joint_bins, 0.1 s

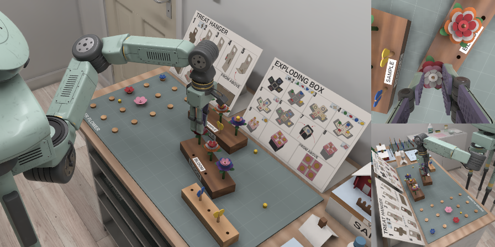R joints -48 110 75 103 67 99 13, 681 -61 127, 0 0 -100, -95 -30 0, 26. Torso joints 613. Base. Camera 78 -826 955, 44 62 -65, 82 -57 1

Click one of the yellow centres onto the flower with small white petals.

128 128 128 128 128 128 128 53 128 128 128 128
